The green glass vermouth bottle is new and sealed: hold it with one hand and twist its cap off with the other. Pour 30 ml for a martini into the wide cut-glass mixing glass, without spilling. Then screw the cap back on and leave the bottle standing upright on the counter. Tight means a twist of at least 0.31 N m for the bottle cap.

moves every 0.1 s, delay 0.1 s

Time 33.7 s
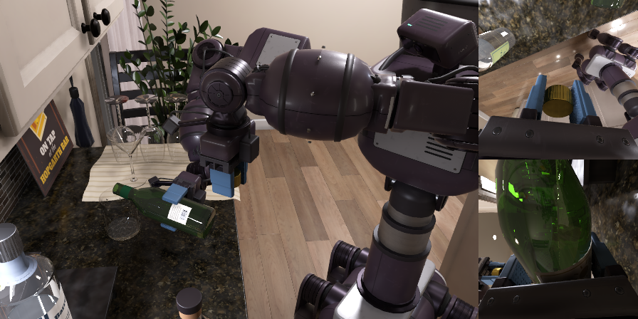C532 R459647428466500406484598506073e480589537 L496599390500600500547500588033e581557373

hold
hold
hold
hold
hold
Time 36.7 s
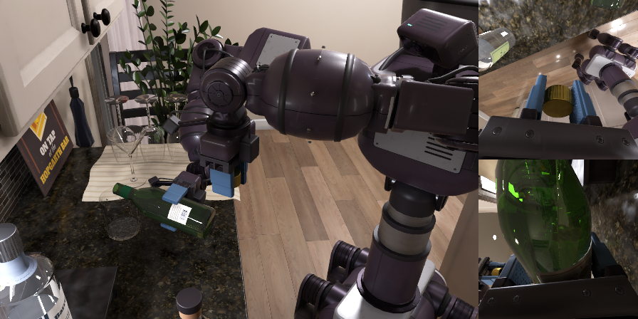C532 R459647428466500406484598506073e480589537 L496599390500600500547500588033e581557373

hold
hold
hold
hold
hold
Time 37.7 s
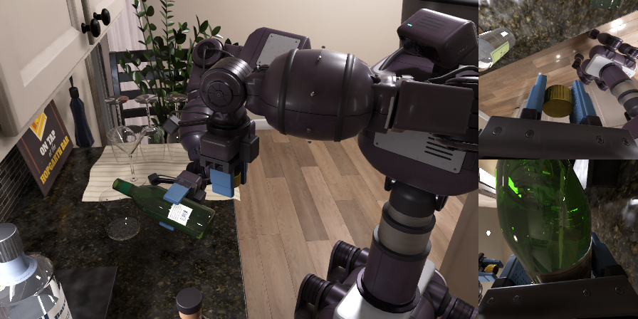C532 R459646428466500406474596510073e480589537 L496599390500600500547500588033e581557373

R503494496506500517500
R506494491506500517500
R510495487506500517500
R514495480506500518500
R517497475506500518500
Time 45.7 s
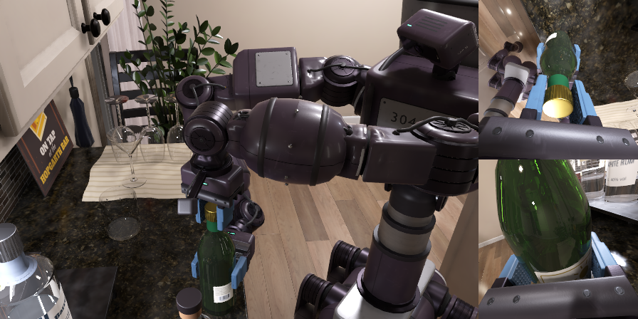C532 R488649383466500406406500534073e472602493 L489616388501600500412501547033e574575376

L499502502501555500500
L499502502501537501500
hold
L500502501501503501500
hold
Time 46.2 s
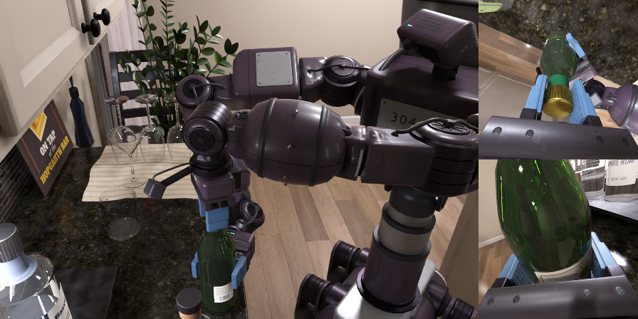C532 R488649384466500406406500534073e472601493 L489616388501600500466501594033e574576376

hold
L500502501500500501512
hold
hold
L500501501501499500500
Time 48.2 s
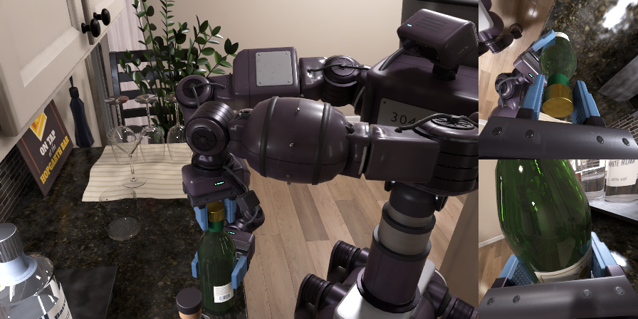C532 R488648383466500406406500534073e472601493 L489616388500600500409500459038e575574375

hold
L500500500500500500493
hold
L501500500500500500493
hold
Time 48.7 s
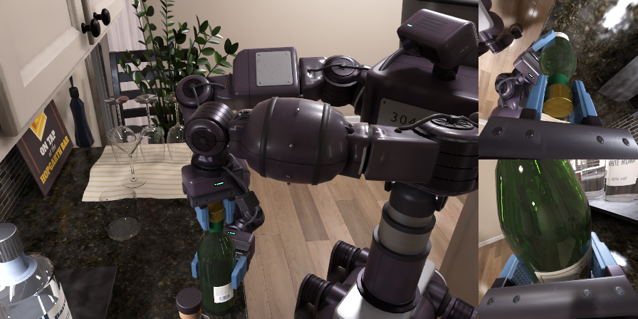C532 R488648383466500406406500534073e472601493 L489616388500600500409500459034e575574375

hold
hold
L500500500500508500500
L500500500500516500500
L500500501500520500500
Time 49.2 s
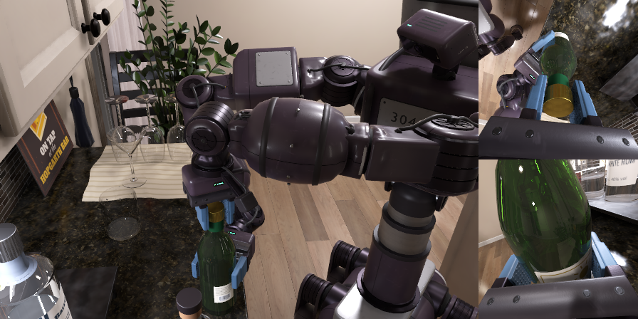C532 R488648383466500406406500534073e472601493 L489616388500600500408500462034e575574375

R500498500499500500500 L501500501500521500500
L501500500500521500500
L500500500500521500500
L500500500500520500500
L500500501500520500500
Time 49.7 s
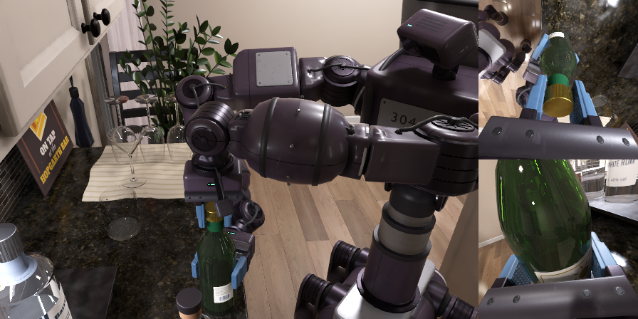C532 R488648383466500406406500534073e472601493 L489616388500600500400500500034e575574375

L501500500500520500500
L501500500500521499500
L501500500500521499500
L501500500500520500500
L501500500500516500500
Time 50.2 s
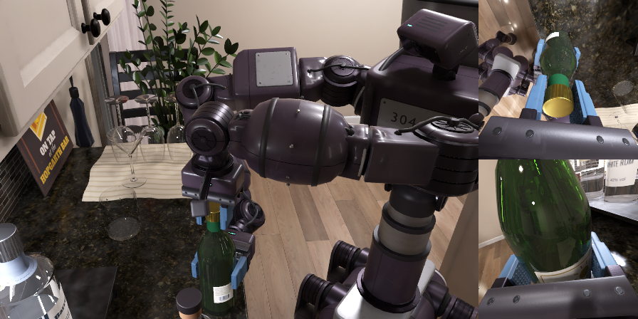C532 R487648383465500406406500535073e472602493 L489616388500600500406500534034e575575375

L501500500500511499500
R500498500500500500500 L500500500500496500500
hold
hold
hold
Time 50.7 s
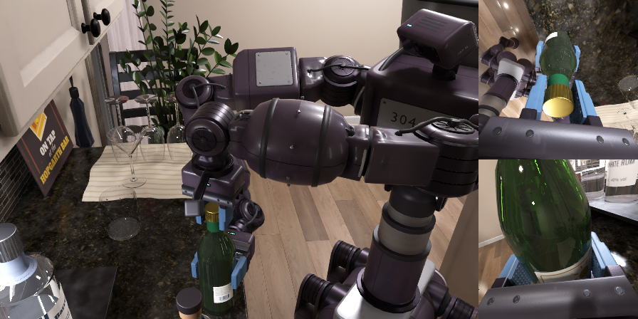C532 R487648383466500406406499534073e472601493 L489616388499600500408499539034e575575374

hold
L501500501500502500500
L501500501500505500500
R501499500 L501500500500508500500
L501500500500510500500
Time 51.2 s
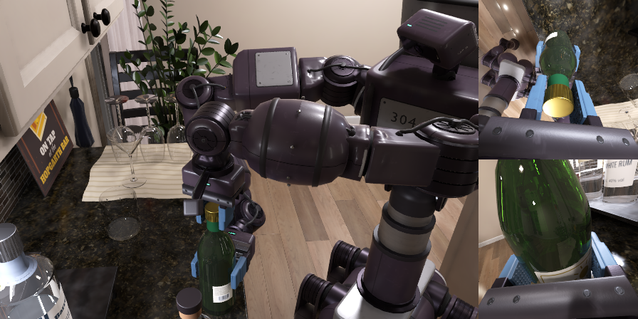C532 R487648383464500407407499536073e472602493 L489616388499600500409499542034e575575374

hold
R501498500500497500500
hold
hold
hold
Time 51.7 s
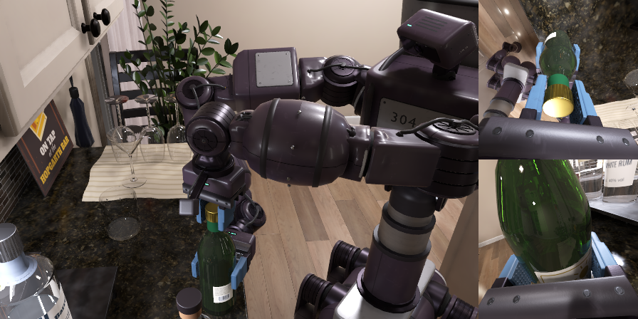C532 R487648383464500407407499536073e472602493 L490616388499600501412499548034e575575374

R501499500500497499500 L500500501500502500521
hold
hold
R500498500
hold
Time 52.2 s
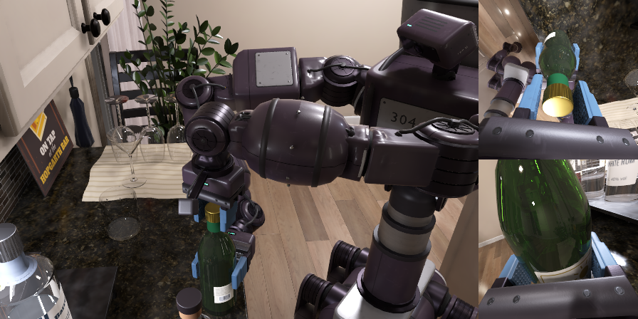C532 R488649383466500406406500534073e472602493 L489616388499600500413499549051e575575374

R500498500500501501500 L500499500500501500500
L500497500
R501499500499501500500 L501491500
L501482500
L500472500
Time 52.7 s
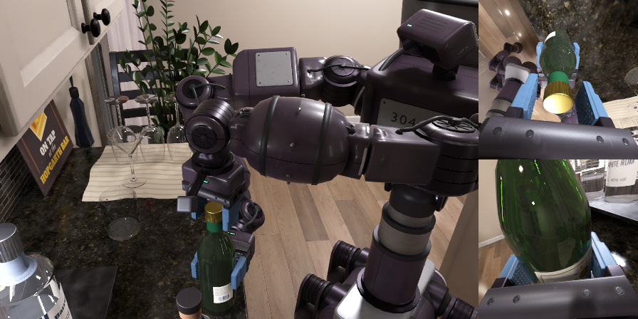C532 R487648383465500406406500535073e472602493 L489614388499600501413499550055e575574375

L505464501500500500539
L514460504
R499498499 L528463506
R496498496 L540473508
R489498490 L547481510
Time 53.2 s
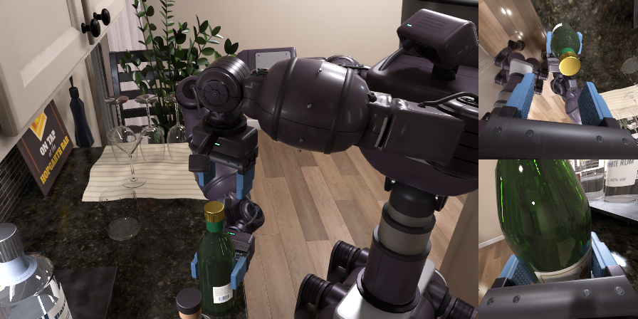C532 R487648383465500406406500535073e472602493 L497597390499600500413499550070e579565372

R482498484 L550485511
R476497479500501501500 L547487511
R472498476e501498485 L542488509
R475501477 L533491507
R481506484 L523494505
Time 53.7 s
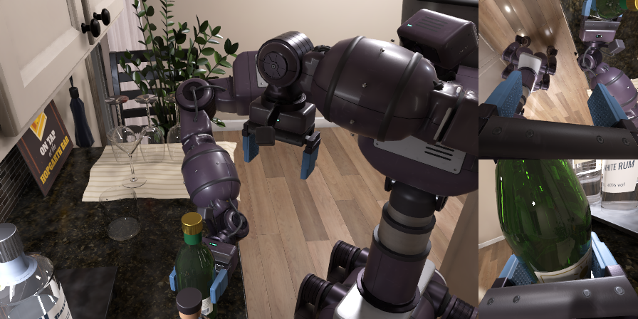C532 R476648374465500406406499535073e473602489 L519589394499600500413499550094e594560356

R490510492 L513497504
R496510498
R499507500 L502500501
hold
hold
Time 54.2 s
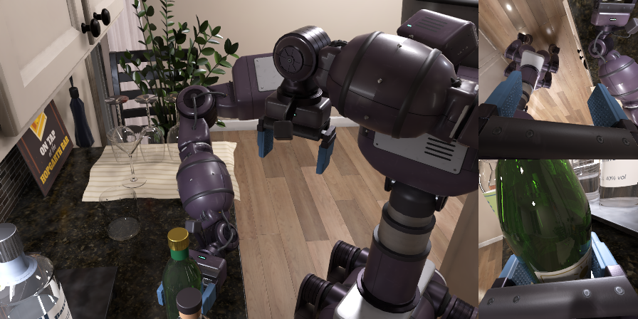C532 R472653371464500407407499536073e474605485 L524588395499600500413499550094e598558353

hold
hold
hold
R501500500
R501501500
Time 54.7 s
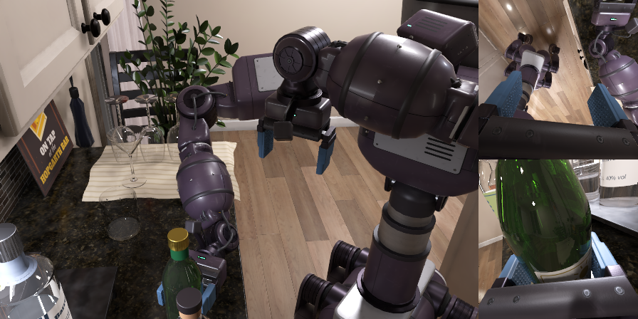C532 R472653371464500407407499536073e474605485 L524588395499600500413499550094e598558353

R501503500
R500503501
R500504501
R500504501
R500499500
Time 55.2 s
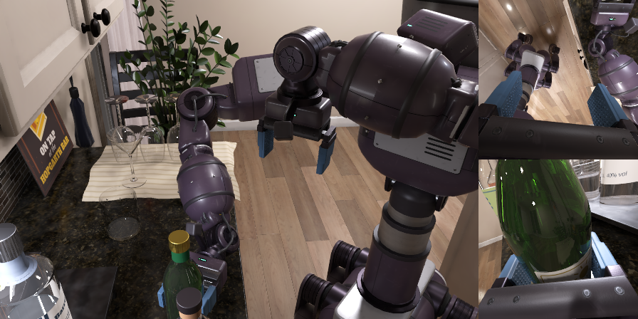C532 R473654371464500407407499536073e474606485 L524588395499600500413499550094e598558353

hold
hold
hold
hold
hold
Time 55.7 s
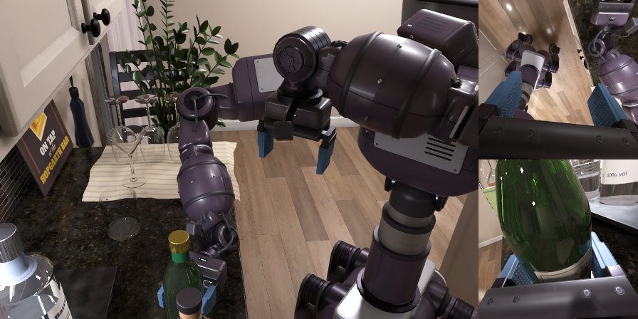C532 R473654371464500407407499536073e474606485 L524588395499600500413499550094e598559353

R500500501500500500521
hold
hold
hold
hold
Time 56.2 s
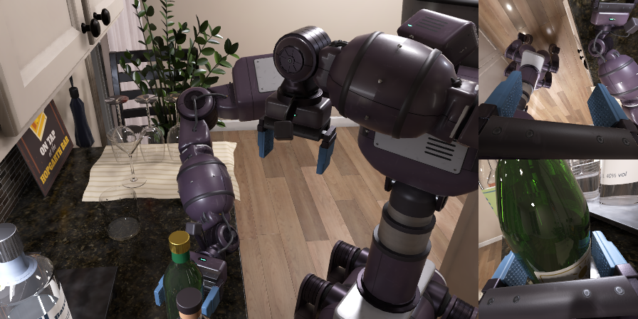C532 R473654371464500407407499536093e474606485 L524588395499600500413499550094e598558353

R500500500
R500500501
R502499505
R505499511
R508498522
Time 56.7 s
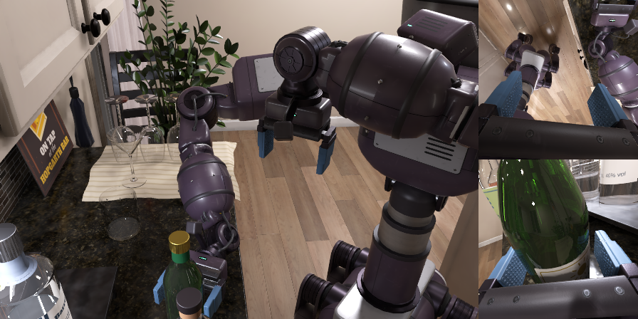C532 R473654372464500407407499536094e474606486 L524588395499600500413499550094e598559353

R511497531
R513493537
R514487538e497485531
R513480536e498480530
R511473533e499476530
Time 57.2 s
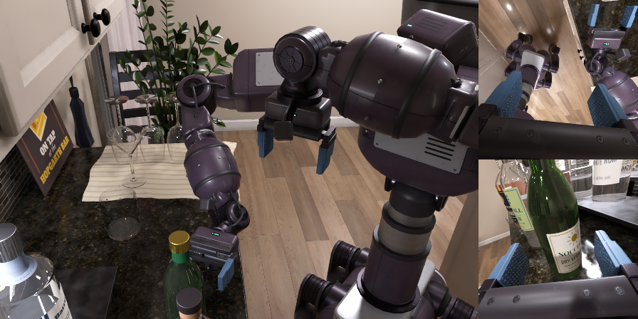C532 R479651388464500407407499536094e472603498 L524588395499600500413499550094e598559353

R510470528e500476529
R509472525e501478526
R507478518
R504486512
R502493505
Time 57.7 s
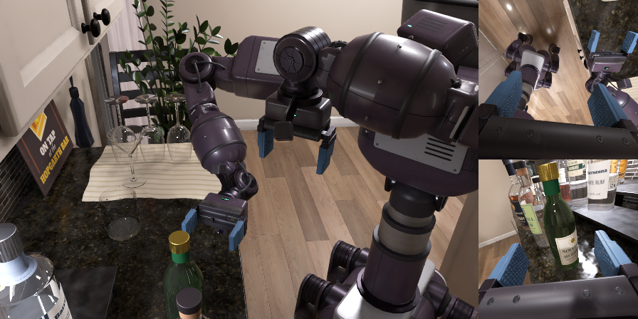C532 R484638400464500407407499536094e473592511 L524588395499600500413499550094e597559353

hold
hold
hold
hold
hold
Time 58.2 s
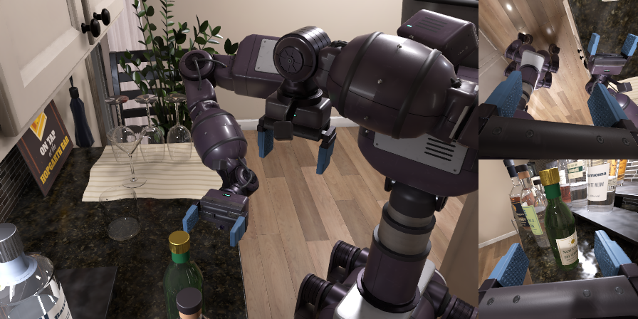C532 R484637401464500407407499536094e473591513 L524588395499600500413499550094e597559353

hold
hold
hold
hold
hold
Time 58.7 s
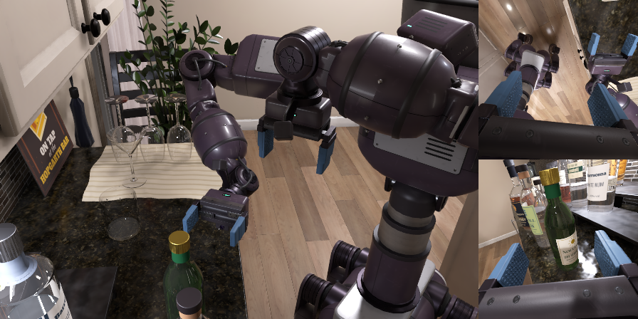C532 R484637401464500407407499536094e473591513 L524588395499600500413499550094e598559353

hold
hold
hold
hold
hold
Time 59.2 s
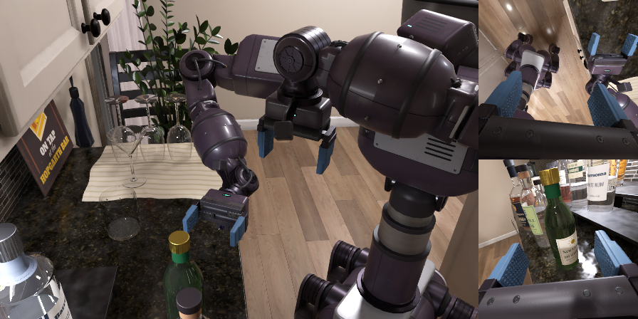C532 R484637401464500407407499536094e473591513 L524588395499600500413499550094e598559353

hold
hold
hold
hold
hold
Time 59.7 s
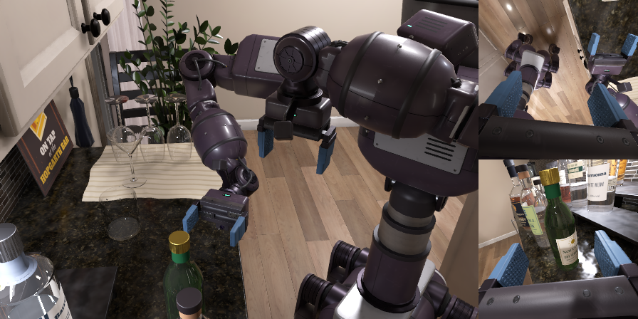C532 R484637401464500407407499536094e473591513 L524588395499600500413499550094e598559353

done
